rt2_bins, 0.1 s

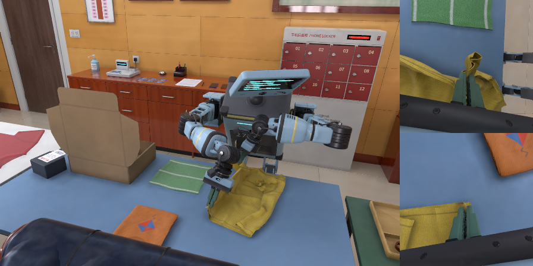R 698 -76 824, 39 -22 -90, -14 -97 18, 4. L 416 -14 883, -5 -36 -93, -99 17 -1, 4. Base. Camera 1572 163 1536, -87 -28 -41, -32 95 1

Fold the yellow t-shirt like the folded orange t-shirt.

0 129 133 128 124 127 128 244 131 140 128 121 130 128 242 128 128 128
